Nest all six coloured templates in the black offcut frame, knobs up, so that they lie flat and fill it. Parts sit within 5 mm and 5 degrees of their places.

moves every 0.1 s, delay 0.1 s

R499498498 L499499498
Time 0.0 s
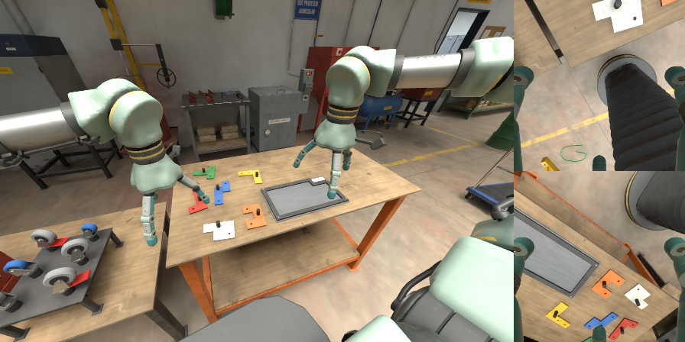C536 R546569345500600500409500458142t500418647i571541647m429541647e604506305 L448579320500600500591500542142t500582647i571459647m429459647e394526275 E476535

hold
hold
R500499498
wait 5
R500499498t500501500i499500500m501500500
R504505497500499500500t500509500i492496500m508496500
R510513494500497500500t500512500i490494500m510494500
R520526489500493500500t500511500i491494500m509494500
R530538485501490500500t500508499i491495499m509495499
R537548482501488500500t500506500i491495500m509495500
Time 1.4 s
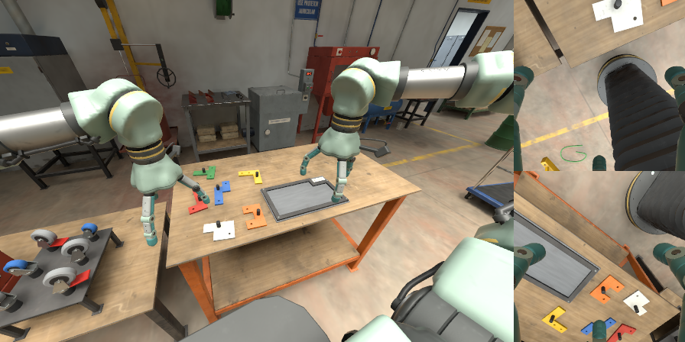C536 R550575343500600500411500454122t500431647i560534647m440534647e608509305 L448579320500600500591500542142t500582647i571459647m429459647e395526275 E476535

R538550481500488500500t500505500i491495500m509495500
R531541483500490499500t500506500i490494500m510494500e529547489
R522529487500492499500t500507500i490494500m510494500
R515520490500494499500t500508500i490494500m510494500
R513517492500495499500t500508500i490494498m510494498e512532495
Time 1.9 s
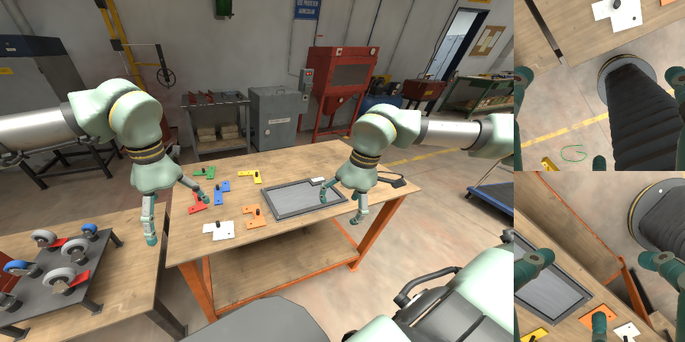C536 R564593337499600500420500441093t500441647i545526647m455526647e622530299 L448579320500600500591500542142t500582647i571459647m429459647e394526275 E476535

R514517492500496499500t500508500i490494494m510494494
R514519492500496500500t500508500i490494490m510494490e511536493
R514524493500494500500t500508500i489494488m511494488e508523492
R512529493500491500500t500512494i490494492m510494492
R509534494500489499500t500512490i492495495m508495495
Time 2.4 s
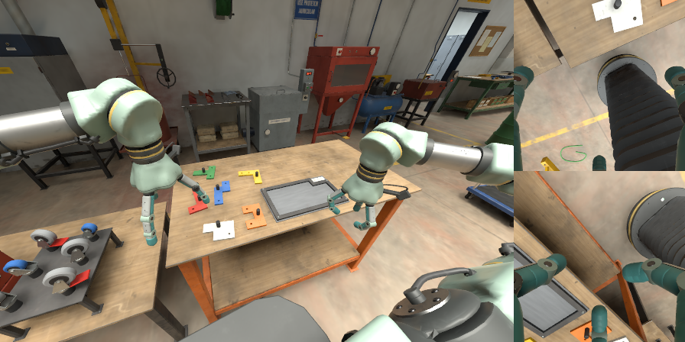C536 R569602335499600500424499435058t500454647i528516635m472516635e628543296 L448579320500600500591500542142t500582647i571459647m429459647e394526275 E476535

R497540500500485499500t500512488i498499499m502499499
R484543509500482499500t500511491i497498499m503498499
R470537517500482500500t500509495i498499500m502499500e478595536
R461526521500486500500t500507498e469590539
R452514525501488500500t500499502i492496496m508496496e455570546
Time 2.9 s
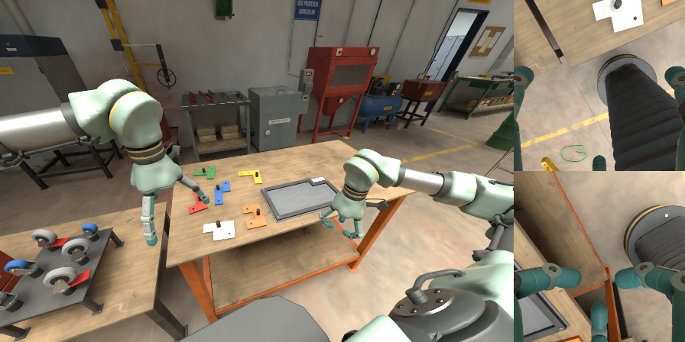C536 R565620338500600499442499419036t500473633i522513633m478513633e626560300 L448579321500600500591500542142t500582647i571459647m429459647e394527275 E476535

R440506529501488500500t500496501i499500500m501500500e443549554
R430503533501488500500t500501500i501501501m499501501e436529558
R425504536501488499500e433509558
R425506537501489499500t500504499e433495553
R426508538501489500500i501500500m499500500e432492546
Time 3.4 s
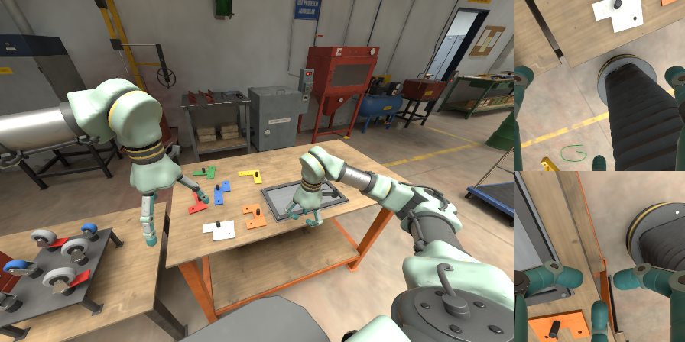C536 R537624352500600499457499410034t500474633i521512633m479512633e603580322 L448579320500600500591500542142t500582647i571459647m429459647e394526275 E476535

R427510538501489500500e431493539
R429510536501489501500e429495533
R436509532501491501500e434497525
R450506524501493501500
R467504515 L500498498
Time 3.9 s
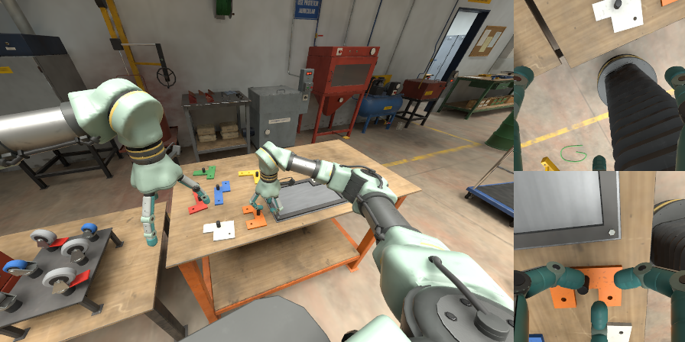C536 R507628367501600499472499404034t500475633i522512633m478512633e574577338 L448579320500600500591500542142t500582647i571459647m429459647e395526274 E476535

R484502507501498501500
hold
hold
hold
R500499499500500500500
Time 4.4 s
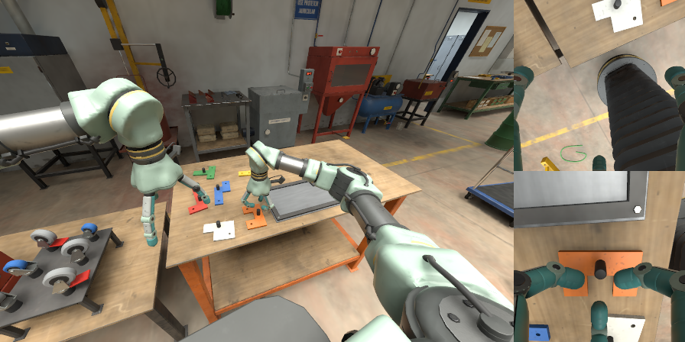C536 R501629371500600500475500403034t500475633i522512633m478512633e565577341 L448579320500600500591500542142t500582647i571459647m429459647e395526275 E476535

hold
hold
R499503498t500505500i495498500m504498500
R499510498
R499518498t500505500i496497500m504498500e496504500
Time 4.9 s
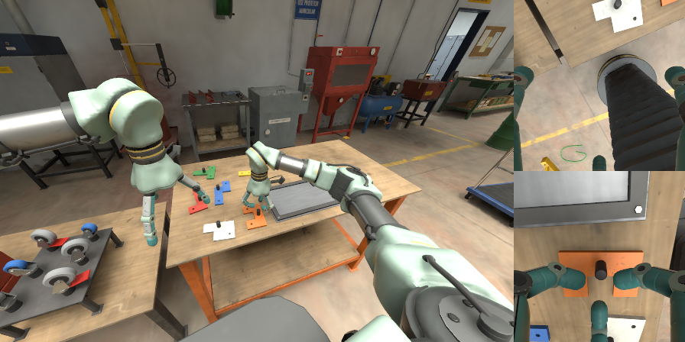C536 R501630371500600500475500403029t500477633i520512633m480511633e565577341 L448579320500600500591500542142t500582647i571459647m429459647e395526275 E476535

R499523498t500503500i496497500m505497500e496507499
R499522498t500503500i496497500
R500519498t500503500i495498500m504497500
R500512498t500504500i495498500m505497500
Rt500504500i499500500
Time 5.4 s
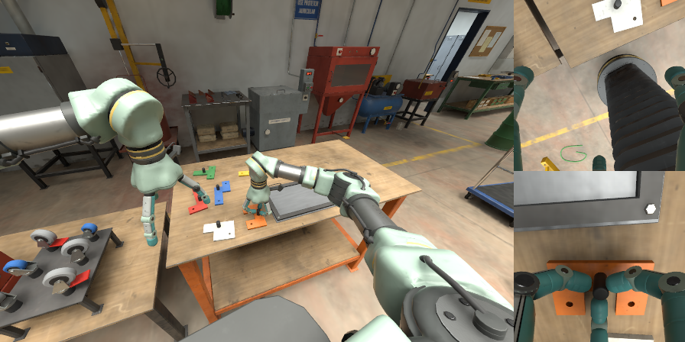C536 R501639370500600500475500403016t500483633i514508633m486508633e565581340 L448579320500600500591500542142t500582647i571459647m429459647e395526274 E476535

Rt500504500m501500500
Rt500505499
Rt500503497i494496496m506497496
Rt500509493i485491488m516491488
R500499498t500512491i481488484m520489484
Ri482490486m518490485
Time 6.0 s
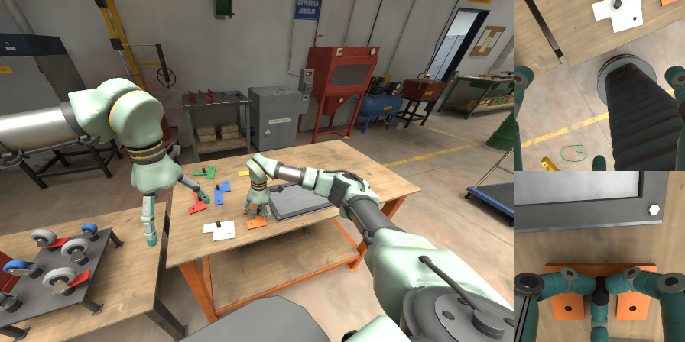C536 R501641370500600500475500403010t500488632i512507632m488506632e565582339 L448579320500600500591500542142t500582647i571459647m429459647e395526274 E476535

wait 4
R500497498
hold
hold
R500497498t500513490i480489483m521489482
Rt500515488i478488480m523488479
Rt500517486i476487477m524487476
R500496498
R499490498
R500483498500501500500
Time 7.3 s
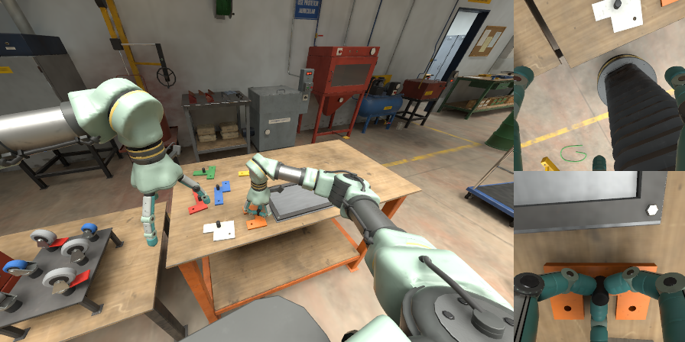C536 R501640370500600500474500403010t500488632i512507632m488506632e565582339 L448579320500600500591500542142t500582647i571459647m429459647e395526274 E476535

R506477500500506500500
R516474502501513500500
R532479507501526500500
R548487511501538501500
R561494513501548501500
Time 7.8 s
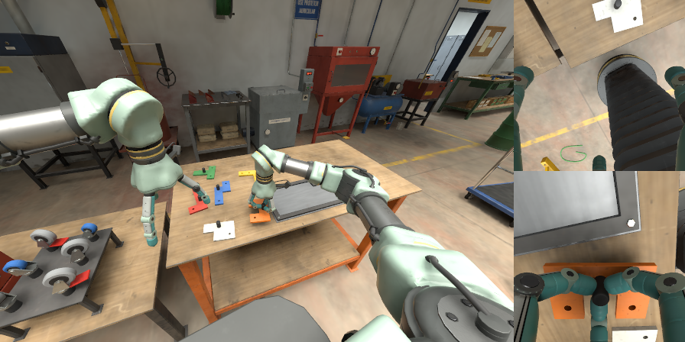C536 R508633372500600501456501410010t500488632i512507632m488506633e570578339 L448579320500600500591500542142t500582647i571459647m429459647e395526274 E476535

R567497515501552501500
R569497516501554501500
R569497515501555501500
R567498515501554501500
R564500514501551502500
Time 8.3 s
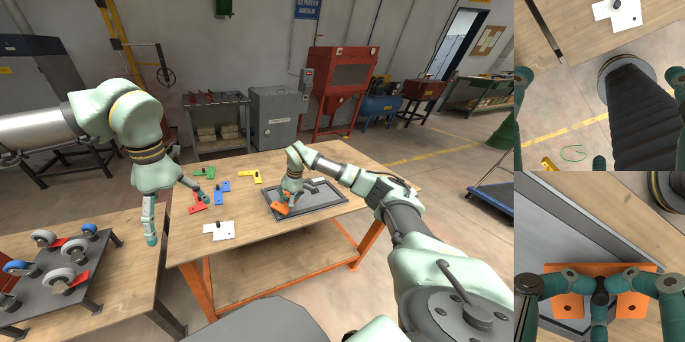C536 R537633379499600502405500468010t500488632i512507632m488506633e588579332 L448579320500600500591500542142t500582647i571459647m429459647e394526274 E476535

R551502511501541501500
R537503507501530501500
R520502503500517500500
hold
hold
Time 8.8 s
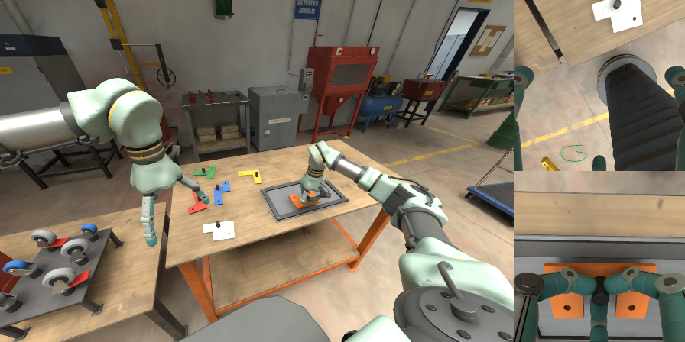C536 R555635384499600503402498518010t500488632i512507632m488506633e598580326 L448579320500600500591500542142t500582647i571459647m429459647e394526274 E476535

R499496498501500500500
hold
hold
R500500499500500500500
R500503500499499500500
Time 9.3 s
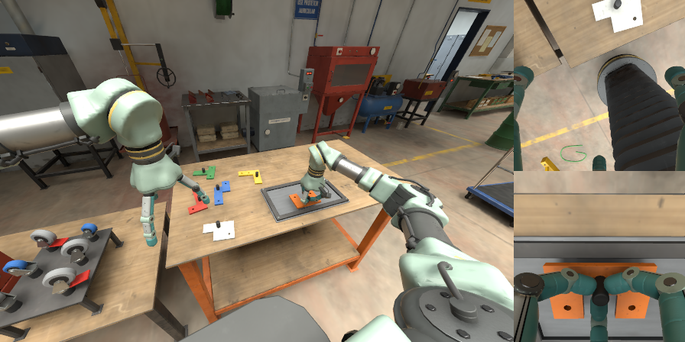C536 R555635384499600503402498519010t500488632i512507632m488506633e598580325 L448579320500600500591500542142t500582647i571459647m429459647e394526274 E476535

R499504500
R499503499
R499502499
R500503498
R500503498
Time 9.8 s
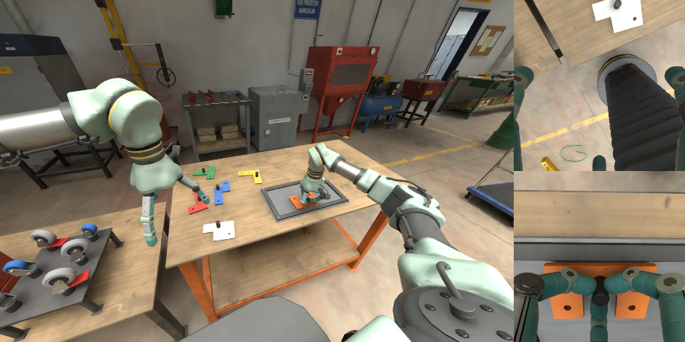C536 R555637384499600502402499518010t500488632i512507632m488506633e597581326 L448579320500600500591500542142t500582647i571459647m429459647e394526274 E476535

R500503498t500516487i475488477m525488475
R499501498
hold
hold
hold
hold
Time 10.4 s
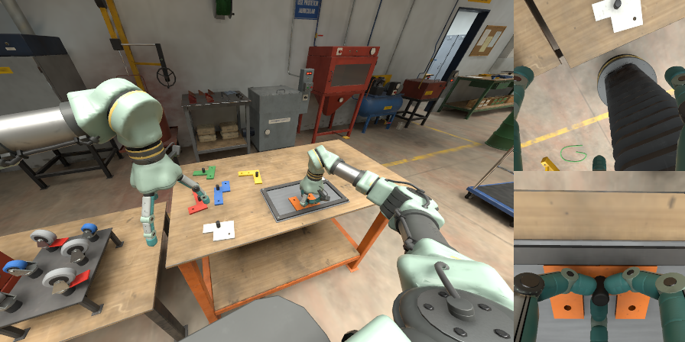C536 R555639384499600502402498518010t500488632i512507632m488506633e597582325 L448579320500600500591500542142t500582647i571459647m429459647e394526274 E476535

hold
R499497498
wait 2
R499498498t500509494i486493490m515493489
Rt500500501i499500500m501500500
Rt500498500i501501500m499501500
Rt500497500i502501500m498501500
R499497499t500496499i503502499m497502499
R499494499t500492499i507504499m493504499
R500481499t500490500i508504500m491506499
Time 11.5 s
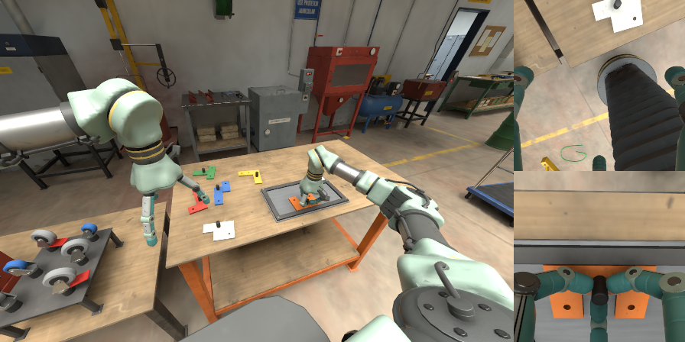C536 R555639384499600502402498518017t500484632i515509632m485508633e597582326 L448579320500600500591500542142t500582647i571459647m429459647e394526274 E476535

R499470498m493504500
R491467499500498500500
R479473502500495500500
R458484506499489500500
R440492509499485499500e454491528
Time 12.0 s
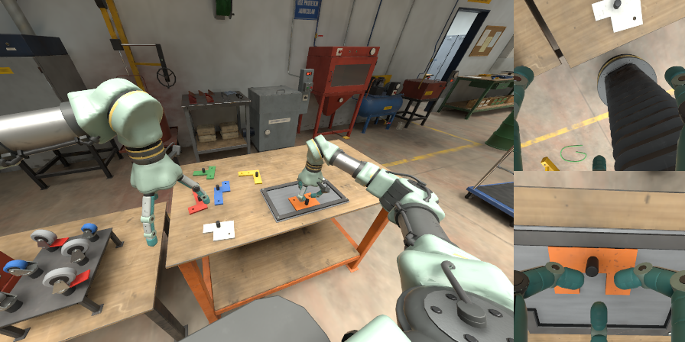C536 R551629385499600502401498515035t500474632i522512632m478512632e596578328 L448579320500600500591500542142t500582647i571459647m429459647e394526275 E476535

R428498510499482499500e443491531
R427499510500481499500
R440501508500484499500
R457502505500489499500e459495514
R477502501500494500500e476496508
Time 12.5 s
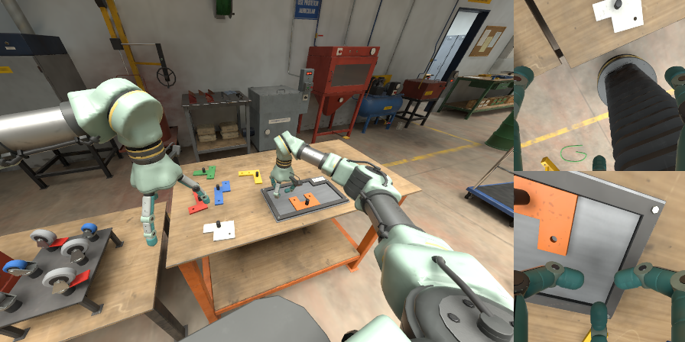C536 R523629389500600500401500489035t500474632i522513633m478512632e575575338 L448579320500600500591500542142t500582647i571459647m429459647e395526274 E476535

hold
hold
hold
hold
B501500501
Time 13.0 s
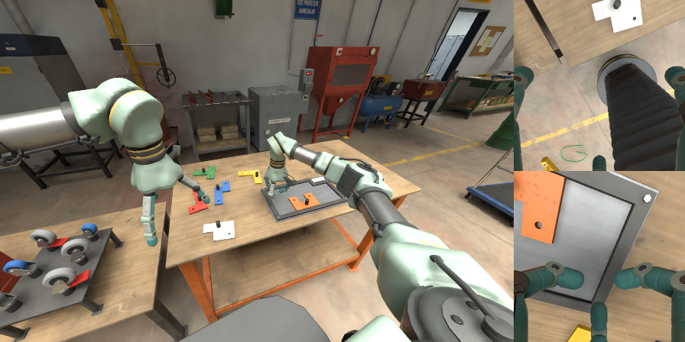C536 R519629390500600500401500486035t500474632i522513633m478512632e570574340 L448579320500600500591500542142t500582647i571459647m429459647e394526274 E476535

B506502507
B516506519
B527510532
B535514542
B540516548
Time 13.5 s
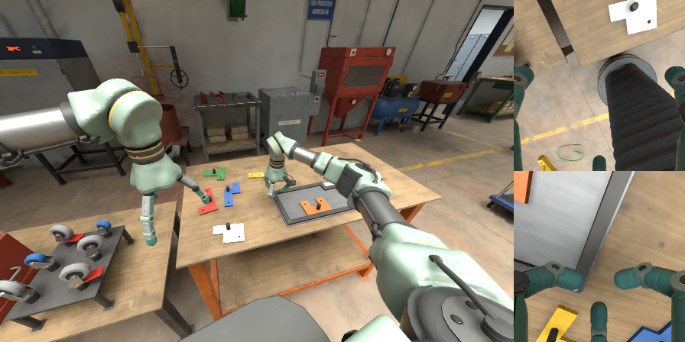C536 R517629391499600500401499486035t500474632i522513633m478512632e570574340 L447579321499600500591500542142t500582647i571459647m429459647e394526276 E475535

R498499500500500499500 B542517550
B540516547
B534513540
B525509530
B514505517
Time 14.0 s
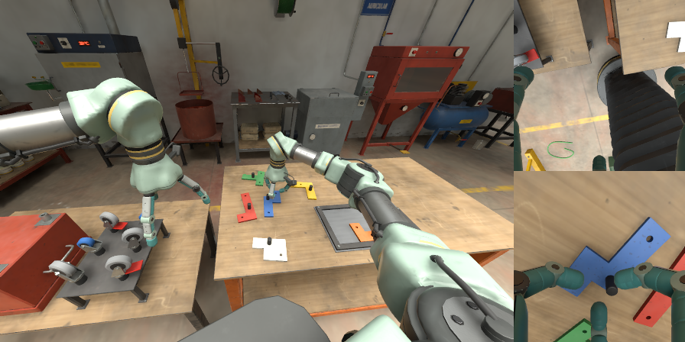C536 R520630389501600500401501486035t500474632i522513633m478512632e574573337 L449579319500600500591500542142t500582647i571459647m429459647e398526273 E476535

hold
hold
hold
hold
R496500501
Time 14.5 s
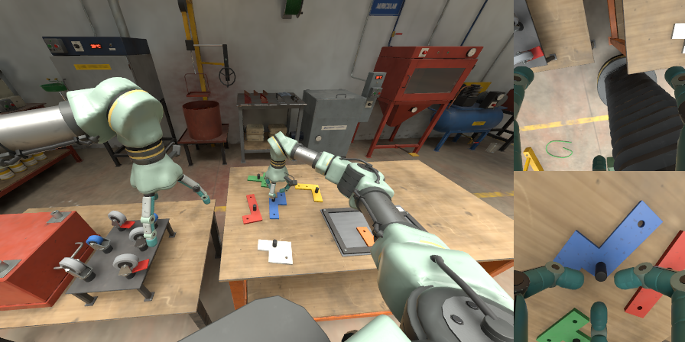C536 R519629390500600500401500486035t500474632i522513633m478512632e570574341 L448578320500600500591500542142t500582647i571459647m429459647e394526275 E476535

hold
hold
hold
hold
hold
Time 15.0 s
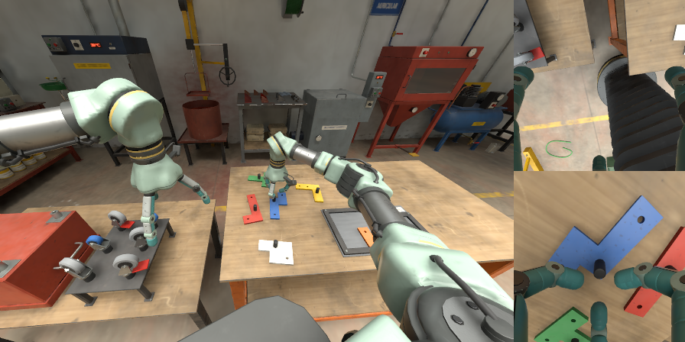C536 R519629390500600500401500486035t500474632i522513633m478512632e570573340 L448579320500600500591500542142t500582647i571459647m429459647e395526274 E476535

hold
hold
R498504499t500505500i496498500m504499500
R498509499m504498500
R498517498t500505500i496498500m504498500
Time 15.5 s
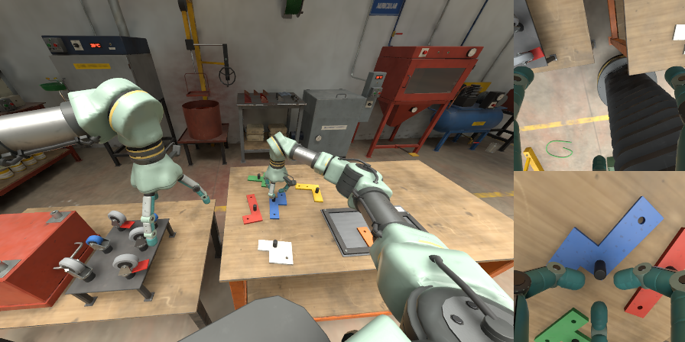C536 R519630390500600500401500486031t500477632i520512633m479512632e570574340 L448579320500600500591500542142t500582647i571459647m429459647e395526274 E476535

R499522499t500503500i496498500m504498500
R499523498t500503500i496497500m504498500
R499519499i496497500m504498500
R499512498t500503500i496497500m504498500
Rt500504500i496498500m504497500
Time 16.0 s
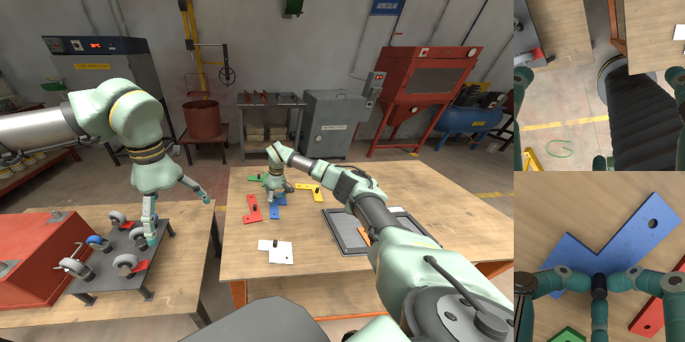C536 R518640390500600500401500486019t500482632i515508633m485509632e568579339 L448579320500600500591500542142t500582647i571459647m429459647e395526274 E476535

Ri495498500m504497500
Rt500504500i499500500m504497500
Rt500502498i495497497m504498497
Rt500509493i486492488m513492488
Rt500512491i482489484m518490484
Ri483490485m517491486
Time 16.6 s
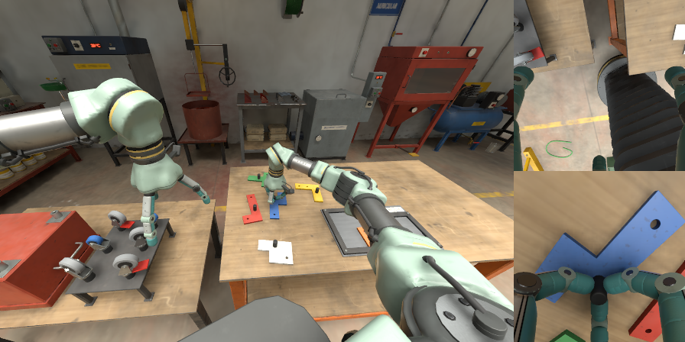C536 R518641390500600500401500486011t500486632i511506632m489507632e568580339 L448579320500600500591500542142t500582647i571459647m429459647e395526274 E476535

Ri483490486
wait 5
R500497499
hold
hold
R500490498
R501482497
R508476494500499500500t500512491i482489484m518490485
R519475490t500514489i480488481m520489482
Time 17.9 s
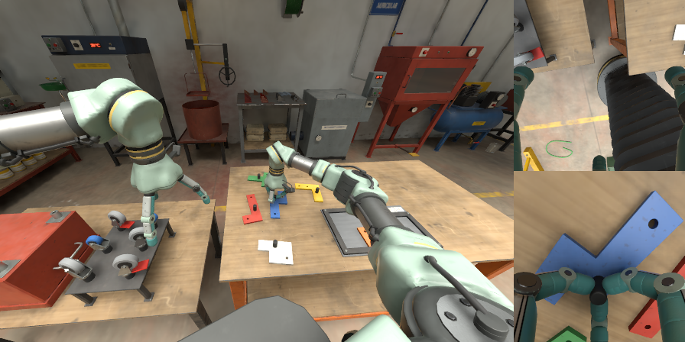C536 R519638390500600500401500486010t500486632i511506632m489506632e569579339 L448579320500600500591500542142t500582647i571459647m429459647e395526274 E476535

R538480482500498499500t500516488i478487479m521488480
R555487474499498499500t500517487i477487477m522487478
R568494468499497499500
R573496466499497499500
R575497465499497499500
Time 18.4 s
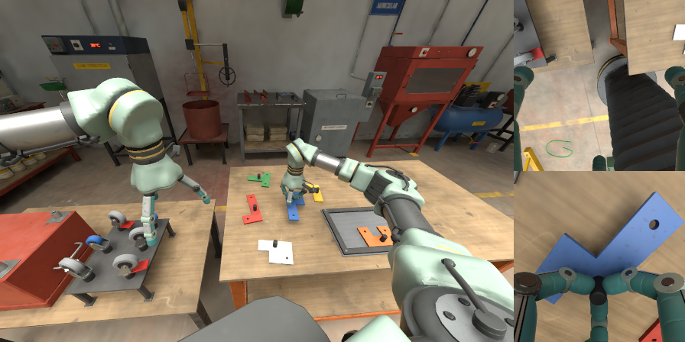C536 R539633381501600500402501483010t500486632i511506632m489506632e587575333 L448579320500600500591500542142t500582647i571459647m429459647e395526274 E476535

R575496465499497499500
R575497465498497499500
R574497465498497499500
R573499466498497498500
R568501468499497498500
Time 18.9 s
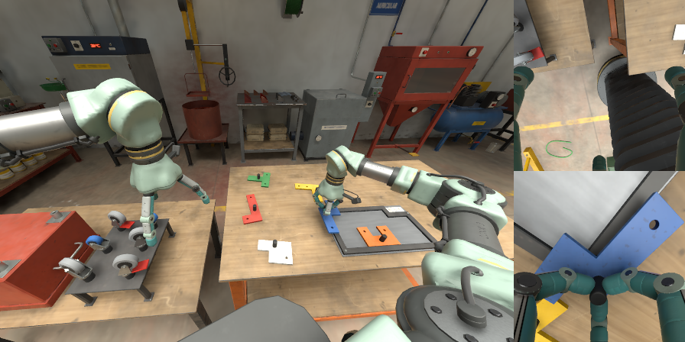C536 R572633367502600498402501478010t500486632i511506632m489506632e613568315 L448579320500600500591500542142t500582647i571459647m429459647e394526274 E476535

R555503474
R538505481500498499500
R520503489
hold
hold
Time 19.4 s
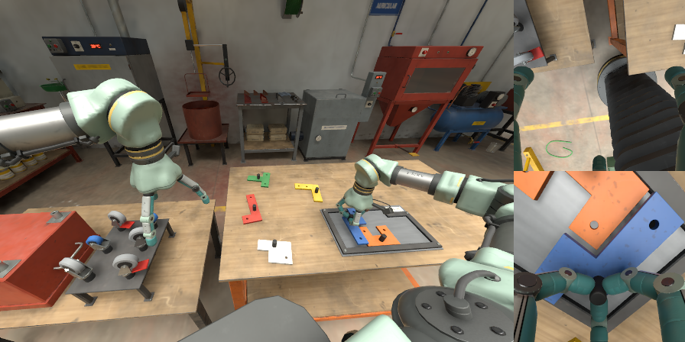C536 R591635359503600498403502475010t500486632i511506632m489506632e625560302 L447579320500600500591500542142t500582647i571459647m429459647e394526275 E476535

hold
hold
R500498498499500499500
R500500498
R499501498
R499502498
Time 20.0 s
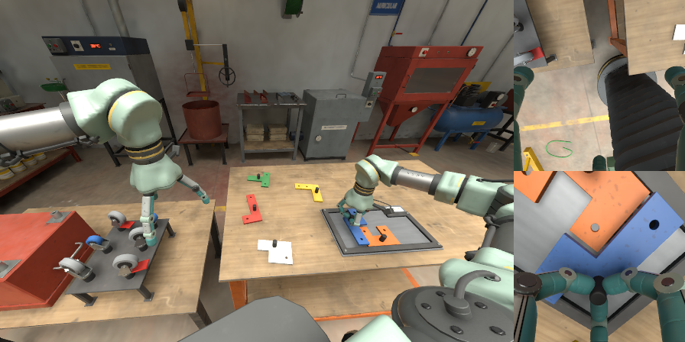C536 R591636359503600497403502475010t500486632i511506632m489506632e625560302 L448579320500600500591500542142t500582647i571459647m429459647e394526274 E476535

R499503499
R500503499
R500503498
R500503498
hold
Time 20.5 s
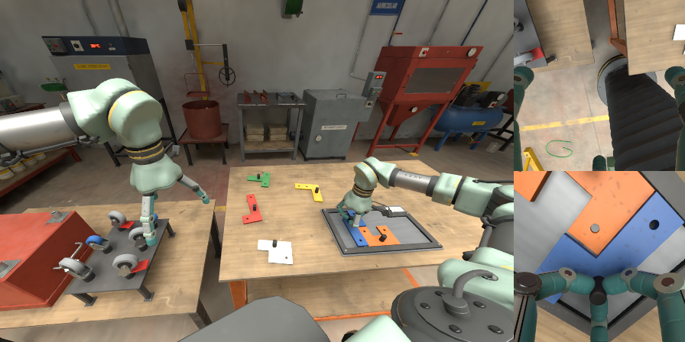C536 R591638359503600497403503475010t500486632i511506632m489506632e625561302 L448579320500600500591500542142t500582647i571459647m429459647e394526274 E476535

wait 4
R499498499
hold
Ri478486477m523488479
hold
hold
R499499498t500509494i487492490m513493491
Rt500499500i499500500m501500500
Rt500498500i501501500m499501500
Rt500497500i502502500m498502500
